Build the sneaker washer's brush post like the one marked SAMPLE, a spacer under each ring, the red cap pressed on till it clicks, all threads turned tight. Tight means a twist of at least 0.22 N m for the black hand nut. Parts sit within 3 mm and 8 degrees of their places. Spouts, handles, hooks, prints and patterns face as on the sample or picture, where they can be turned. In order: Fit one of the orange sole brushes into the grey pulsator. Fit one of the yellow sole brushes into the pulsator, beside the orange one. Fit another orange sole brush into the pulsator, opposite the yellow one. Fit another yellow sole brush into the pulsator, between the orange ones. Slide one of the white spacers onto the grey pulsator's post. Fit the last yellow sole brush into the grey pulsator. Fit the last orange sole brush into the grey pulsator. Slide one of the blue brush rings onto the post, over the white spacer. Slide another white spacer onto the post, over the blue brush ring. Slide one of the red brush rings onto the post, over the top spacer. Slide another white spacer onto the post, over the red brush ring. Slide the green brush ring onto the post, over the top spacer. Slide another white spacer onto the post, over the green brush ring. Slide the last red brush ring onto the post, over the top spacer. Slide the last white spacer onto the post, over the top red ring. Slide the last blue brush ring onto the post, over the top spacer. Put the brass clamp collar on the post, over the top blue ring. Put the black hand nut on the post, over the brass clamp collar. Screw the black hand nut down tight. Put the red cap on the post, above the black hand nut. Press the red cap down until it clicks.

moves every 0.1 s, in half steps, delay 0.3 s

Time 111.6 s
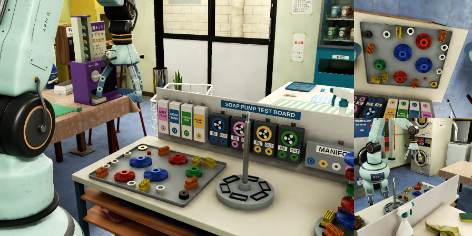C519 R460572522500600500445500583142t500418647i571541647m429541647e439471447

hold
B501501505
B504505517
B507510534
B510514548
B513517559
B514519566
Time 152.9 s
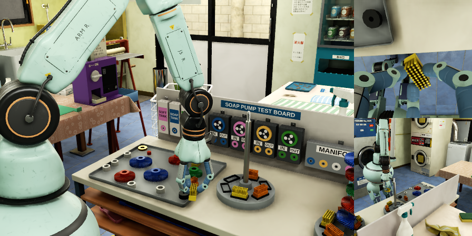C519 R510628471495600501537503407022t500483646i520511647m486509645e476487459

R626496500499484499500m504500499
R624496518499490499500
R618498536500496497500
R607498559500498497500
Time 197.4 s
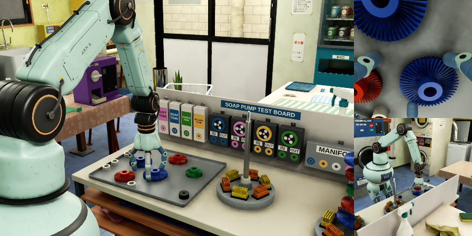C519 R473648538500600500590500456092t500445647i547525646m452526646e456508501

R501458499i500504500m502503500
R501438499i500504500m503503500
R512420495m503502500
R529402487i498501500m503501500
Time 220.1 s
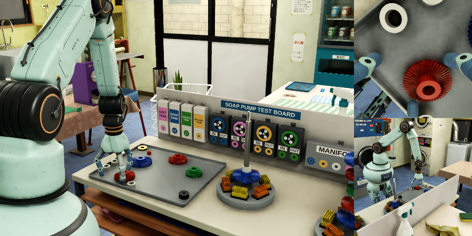C519 R446648534500600500599500490092t500446647i547527646m453527647e441503503

Rt500505500i495497500m504498500
hold
Rt500505500m504498500
Rt500505500i496498500m504498500
Rt500502500m502499500
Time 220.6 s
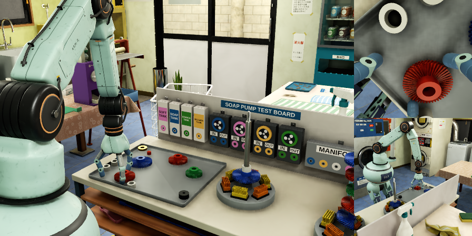C519 R446648534500600500599500490088t500448647i545526646m455526647e441504503

Rt500504499i493496499m507496499
Rt500504499i492496499m507496499
Rt500505499i491496499m509495499
R500498500t500499500i499501500m503500500
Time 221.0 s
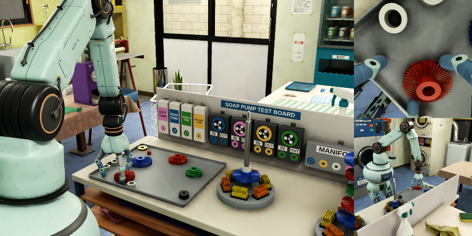C519 R446648534500600500599500490080t500453647i541524646m457524647e441504503

R500484500t500497501m503501500
R500468500t500497501i499502500
R503446500m504501500
R510430496500502500500i497501500m504501500
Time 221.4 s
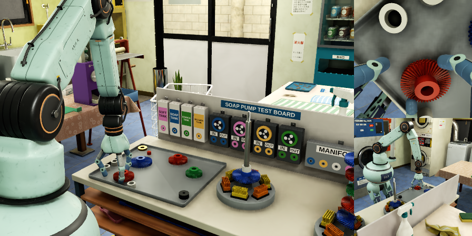C519 R446648534500600500599500490076t500456646i541522646m458522647e441503503

R534418490500504500500i496501501
R560416481499506501500m504500500
R581422476499508501500i495499500
R591430475500510500500m505499500
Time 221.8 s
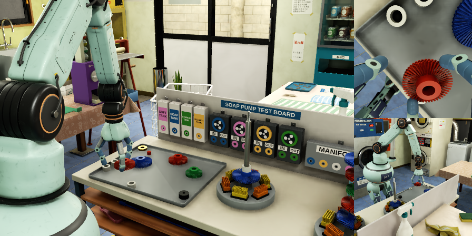C519 R448634534500600500599500489079t500454647i542524646m459524647e440495497

R596432475500510500500i494498499
R595432474500510500500
R593434472499512499500
R595432474499512499500i494498499m506499499
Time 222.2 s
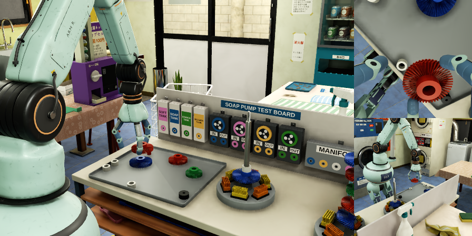C519 R464619529500600500599500483079t500454647i542524647m459524647e446484483

R596432475499512499500
R595434474499512499500i494498499m507498499
R596434472499512499500i493499499
R596436472500512500500
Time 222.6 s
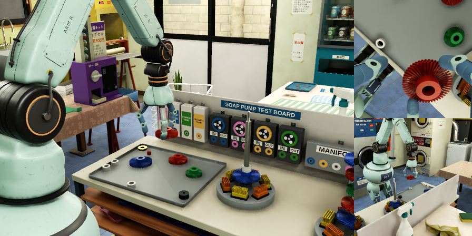C519 R487602522499600501597501474078t500454647i541523647m459524647e451478472

R598440474500512500500m508498499
R599444473499512499500
R603446471499510499500i492499499
R606452472499508499500
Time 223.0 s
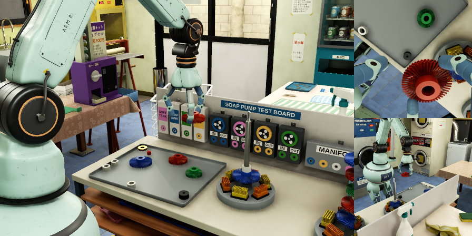C519 R509588516499600501594501465078t500454647i541523646m459523647e455477465

R603466471499508499500i492499500
R598480474500506500500m509498500
R572494481500504500500i491499500
R547504487i491499499
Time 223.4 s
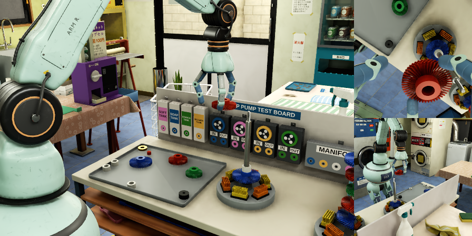C519 R532576509500600500591501458078t500454647i541523646m459523646e463480463

R522506494m509499499
Ri490499499
hold
hold
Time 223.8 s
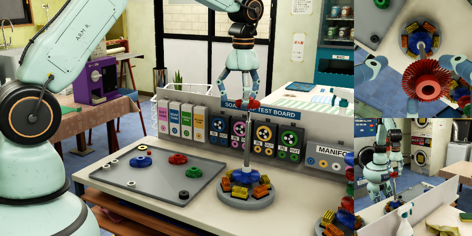C519 R546575505499600500590501456077t500454647i541523647m459523647e473486463

Rm510499498
R500508500i490498498
R501520499i489498498
R501532499
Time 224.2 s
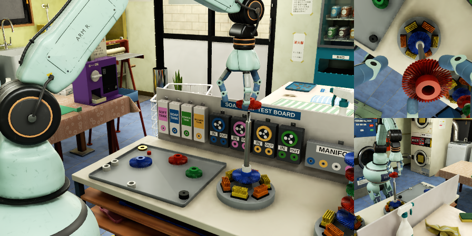C519 R546576505499600500590501456077t500454647i541523647m459523647e473487464

R501542499
R499540499m511499499
R500526500
R500518500i489498499
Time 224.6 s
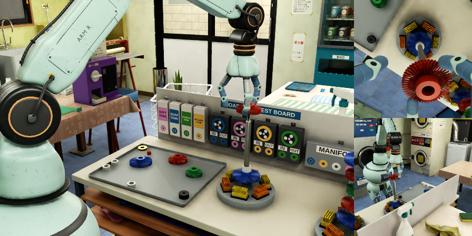C519 R546581504499600500590501456077t500454647i540523646m459523646e474488464

R500514500m512499499
R500518500500500497500
R500524500497500494500
R497532500493502490500i488498498m512498498
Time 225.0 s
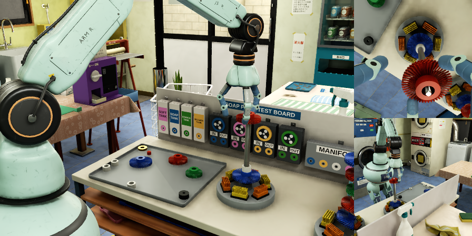C519 R546587504499600500590501456077t500454647i540523647m459523647e476489465

R497538500491502481500m513498498
R496540501487500474500
R496542501485500471500
R496544501486500470500
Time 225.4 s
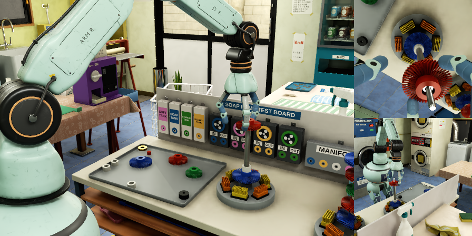C519 R546592504504600498589496455077t500454647i541523647m459523647e476490466

R496544501486500470500i487498499
R497552500488500478500
R499568501i486498499
R500578500500500497500m513498499
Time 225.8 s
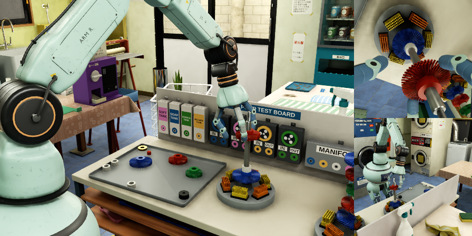C519 R546602504527595487585470457077t500454647i541523646m460523646e472490471

R500576500
R500562500i486497498
R500540500i485497498
R499520499t500489500i496503499m503503500
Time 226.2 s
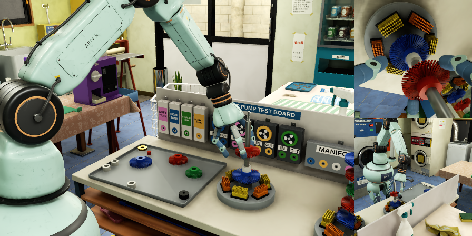C519 R546615504533593483583463458077t500454647i541524647m460523646e475496476

R499508499i497504500m501504500
Ri499505500m500505500
R500500500i500504500m499504500
Ri501503500m498504500
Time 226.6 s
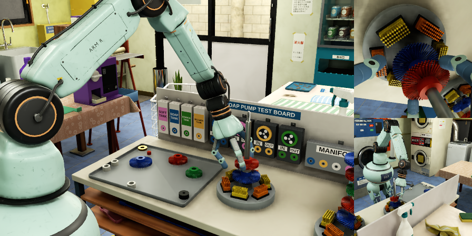C519 R546625504533593484583463458083t500448647i541525647m459524647e478502479

Ri502502500m497503500
Ri503502500m495500500
Ri505500500m495499500
Ri505499500m496499500
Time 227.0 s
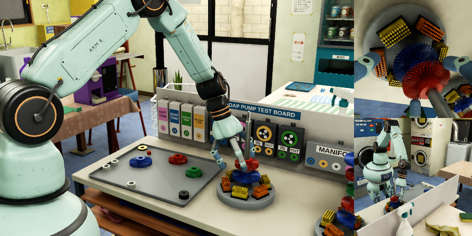C519 R546625505533593484583463458091t500443647i543529647m457529647e478502479

hold
Ri502499500
R499500501
hold
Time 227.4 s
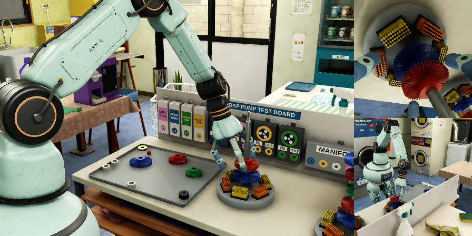C519 R546625505533593484583463458097t500443647i548529647m452529647e478502479

R497500500
R497500500
hold
hold
R499484501
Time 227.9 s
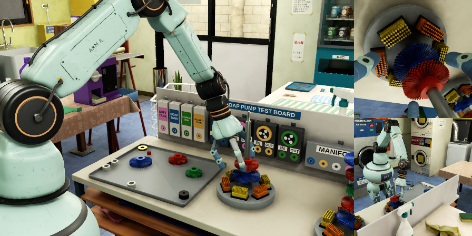C519 R545625505533593484583463458097t500443647i548528647m452529647e478502479

R496468501
R490462501
R482464500t500506500i496497500m504497500
R460478501499494501500t500512500i490494500m509494500
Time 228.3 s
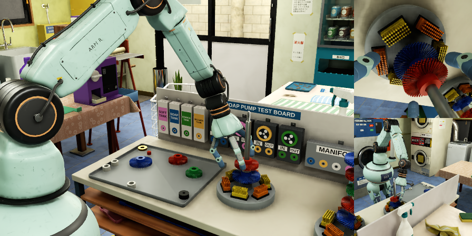C519 R545623505533593484583463458097t500443647i548528647m452529647e477501479

R433494501497488506500t500511500m509494500
R416504503495478510500t500511500i490494500m510494500
R406510506494468514500t500511500i489494500m510494500
R399516507492460518500t500512500i489494500m511494500
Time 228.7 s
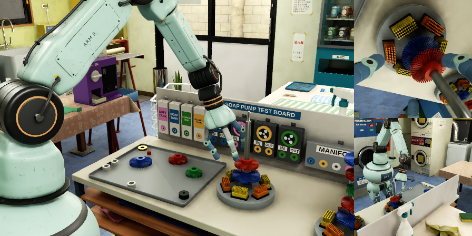C519 R538617505533593484585463461082t500451647i543524647m457525647e473495477

R398518509492456521500t500512500i489494500m511494500
R399518510495452521500t500504499i495497498m505497498
R399518510496446522500t500504500i496498500m504497500
R399520510496444522500t500504499i495497498m505497498
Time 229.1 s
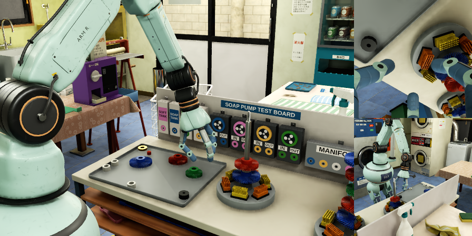C519 R517620507527595487595471486054t500465647i530517647m469518647e465489478

R402520510497446521500t500509497i489494496m511493496
R399522510499446520500t500502499i497499499m503498499
R400522512500446518500t500498501i503502502m497502502
R399522513502448517500t500496502
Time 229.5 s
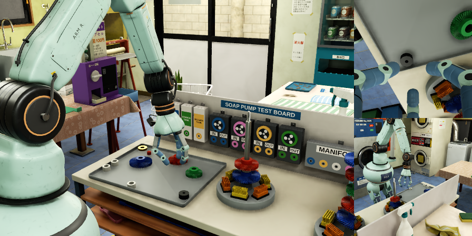C519 R494624509516598492595486526039t500472646i524514646m476514646e458486479

R402522513503454516500
R412530510504462513500
R427536509504470510500
R457536506503482506500
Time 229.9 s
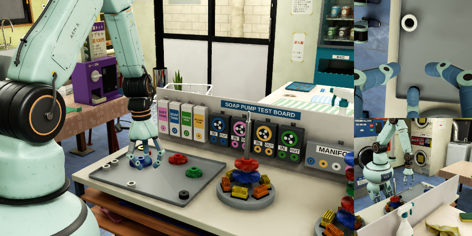C519 R472628512506600497579497561040t500472646i524514646m476514647e452486482

R483532502501492504500
R494520500
hold
hold
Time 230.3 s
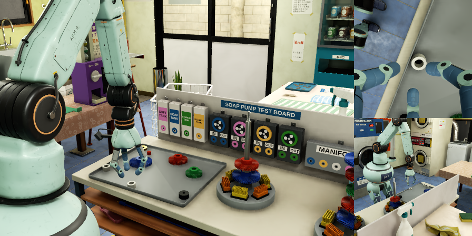C519 R458636514501600500566500575041t500472646i524514647m475514647e448489488

hold
R501518501
R500534503
R500536503
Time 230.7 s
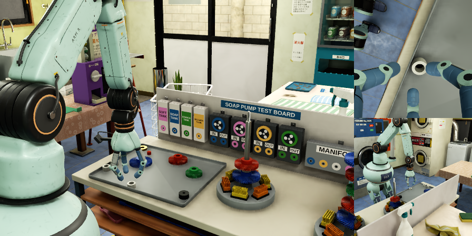C519 R458637514500600500565500576041t500472646i524514647m475514647e449491490

R499530501
R500524500
R500518500
R500510500
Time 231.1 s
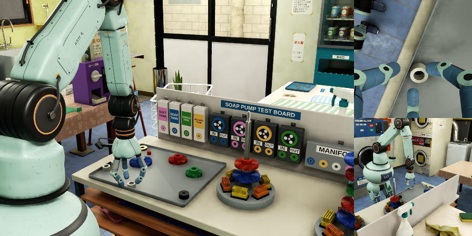C519 R458644515500600500565500576041t500472646i524514647m475514647e451496494

hold
hold
Rt500505500i496497500m505497500
hold
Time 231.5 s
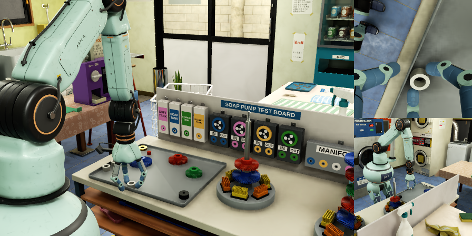C519 R458647515500600500565500576041t500472646i524514647m475514647e452499496

Rt500505500i495497500m505497500
Ri498499500m502499500
Rt500502499i495498498m505498498
Rt500502498i494497497m506497497
Rt500504498i493496497m507496497
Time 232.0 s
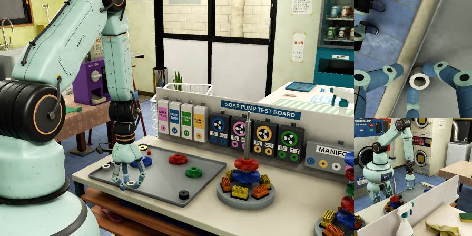C519 R458647515500600500565500576031t500477646i521512647m479512647e452499496

Rt500503500
Rt500502500i494498498
hold
hold
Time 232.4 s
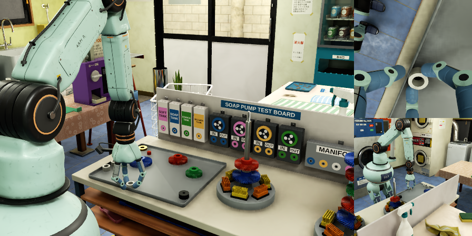C519 R458647515500600500565500576027t500480645i520510646m480510646e452499496

hold
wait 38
R500498500
R500484500
R500468500
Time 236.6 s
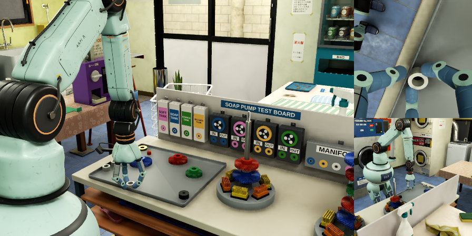C519 R458647515500600500565500576026t500482645i520509646m480509646e452499496

R503446500500502500500
R510428499500508500500
R536418495500516500500
R566412492500526500500
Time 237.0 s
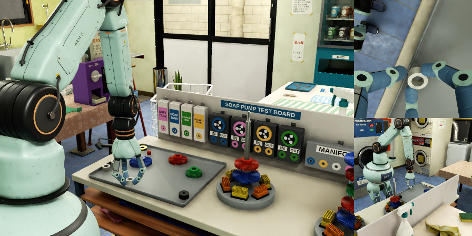C519 R458643515500600500565500576025t500482645i520509646m480509646e451496494

R585418490500536500500
R595426489499540501500
R598430490499544501500
R600428491499548499500
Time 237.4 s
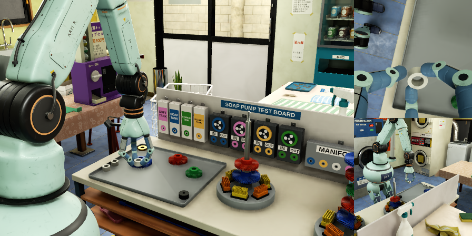C519 R468623513500600501577500564025t500482645i520509646m480509646e449484481

R598428490499550499500
R598430490499550499500
R601430490499550499500
R601432490499550499500
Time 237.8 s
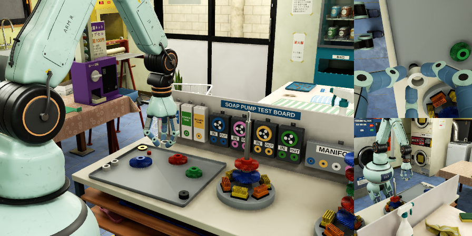C519 R487609511499600500592500538025t500482645i520509646m480509646e453478469

R601434490499548499500
R601436490499546499500
R604438490499544499500
R605444489500538500500
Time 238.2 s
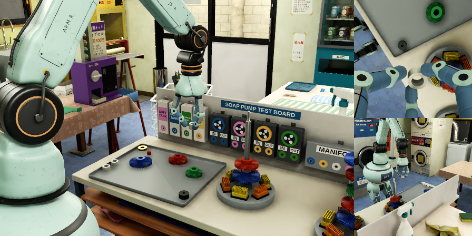C519 R512592508500600500600500496025t500482645i520509646m480509646e457477464

R598456490500530500500
R585468490500524497500
R566482492500516497500
R544494495
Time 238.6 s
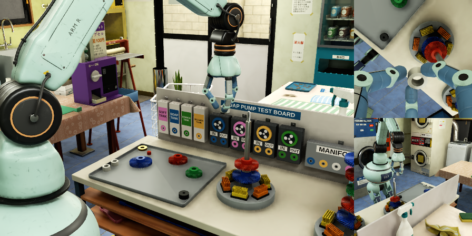C519 R535578505499600500594501465025t500482645i520509646m480509646e466481462

R524498500500502500500
hold
R500500500
hold
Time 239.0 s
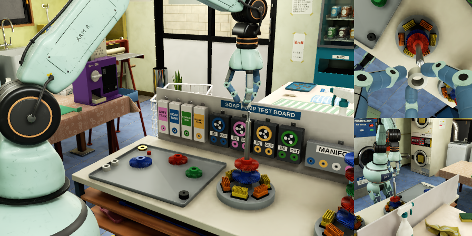C519 R548575503500600500590500456025t500482645i520509646m480509646e474487463

hold
R503514497497500497500
R506528495495500494500
R504538496
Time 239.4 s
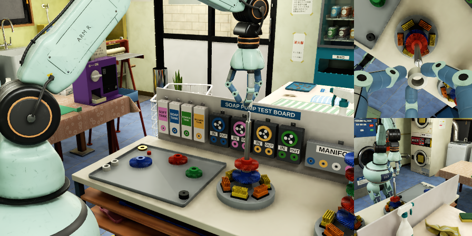C519 R549575503500600500590500456025t500482645i520509646m480509646e475488463

R501542499
R500536500
R500526500
R500518500
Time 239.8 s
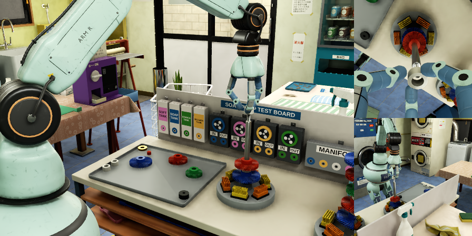C519 R550581502502600498590497456025t500482645i520509646m480509646e476489464

R500514500
R499518501500500497500
R499522501497500494500
R499530501492500485500
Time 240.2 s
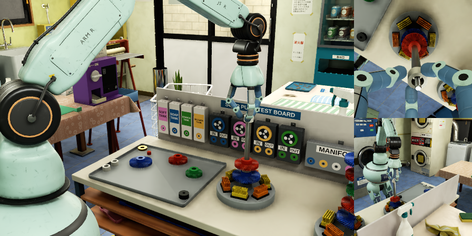C519 R550587502502600498590497456025t500482645i520509646m480509646e477490465

R497536500488500478500
R496536501486500472500
R496534501485500468500
R496534501483500467500
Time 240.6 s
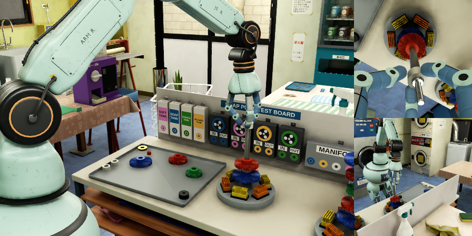C519 R550593502510599494589488456025t500482645i520509646m480508646e477491466

R496536501485500468500
R496540501487500471500
R497546500490500477500
R499558501494500487500
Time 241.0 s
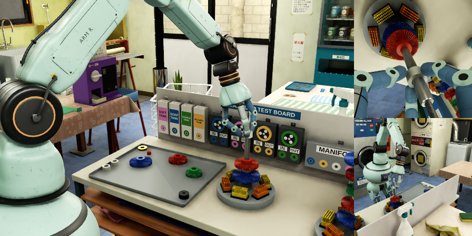C519 R549600503533593482583463459025t500482645i520509646m481508646e472490471

R499566501
R500552500
R500532500
R499514499t500497501i497501499m502501499
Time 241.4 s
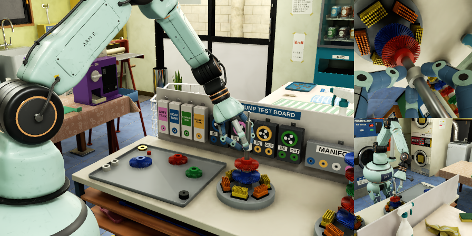C519 R549610503544587477578450462025t500482645i520509646m481508646e473495477

Rt500491501i502504500m497505500
Rt500488502i506506501m493507501
R500500500i506505500m493506501
Ri505503500
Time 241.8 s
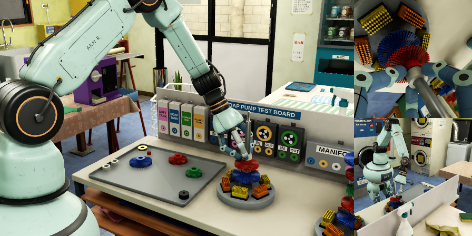C519 R549618503545587477578450462026t500481645i520510646m481509646e475499479

Rt500496500
Rt500495500
Rt500495501
R500500500
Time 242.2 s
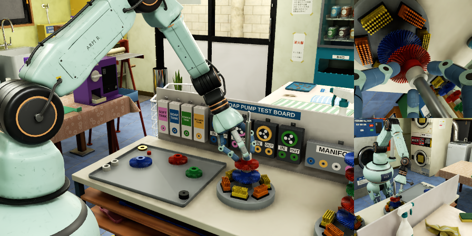C519 R549618503545587477578450462045t500471646i527516646m473515647e475499479

R499498501
R499498501t500496501
R499498501
Rt500497501
hold
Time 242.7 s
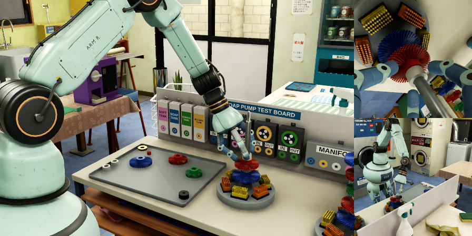C519 R549617503544587477578450462047t500469646i527516646m473516647e475499479

Rt500501500
Rt500502500
Rt500503499
hold
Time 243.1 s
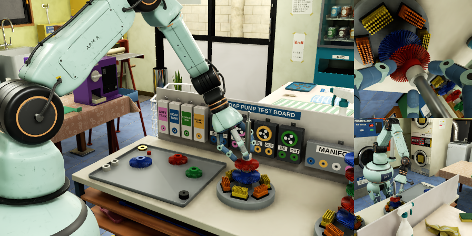C519 R548617503544587477578450462049t500466647i527516646m473516647e475499479

R500496500
R497480500t500502500
R493466504t500495500i505503500m494503500
R477474516t500485500i513507500m487508500
